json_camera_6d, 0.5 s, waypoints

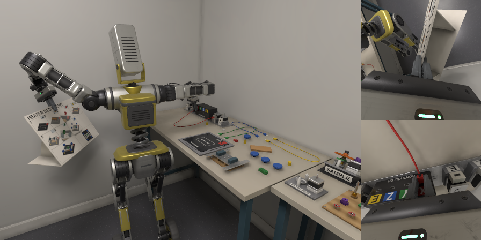R 126 -92 1844, 28 84 45, -49 -28 83, 15. L -723 -62 1272, 47 88 6, -86 44 26, 3. Base. Camera 573, 0 -95 -32
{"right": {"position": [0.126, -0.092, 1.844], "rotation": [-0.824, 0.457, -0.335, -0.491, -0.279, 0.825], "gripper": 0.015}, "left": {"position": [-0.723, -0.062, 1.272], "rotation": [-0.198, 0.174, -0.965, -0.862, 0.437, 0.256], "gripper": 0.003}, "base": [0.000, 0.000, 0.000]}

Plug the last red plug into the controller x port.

{"right": {"position": [0.124, -0.093, 1.843], "rotation": [-0.824, 0.456, -0.336, -0.491, -0.280, 0.825], "gripper": 0.030}, "left": {"position": [-0.722, -0.062, 1.272], "rotation": [-0.199, 0.174, -0.964, -0.860, 0.441, 0.257], "gripper": 0.000}, "base": [0.000, 0.000, 0.000]}
